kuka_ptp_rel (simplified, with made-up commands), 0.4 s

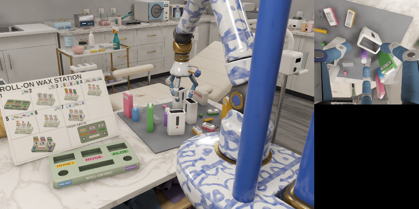R joints 7 25 -12 108 7 47 -85, 476 -122 187, -1 0 -100, 45 89 0, 64, tips 0 -42 146, 34 19 146, -34 19 146. Torso joints 584. Base. Camera -356 624 622, 73 -55 -39, -60 -80 1

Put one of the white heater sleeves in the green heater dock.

PTP_REL {A1 0.96, A2 4.48, A3 1.18, A4 1.67, A5 1.11, A6 -6.15, A7 -0.85}
GRIP(68.8)
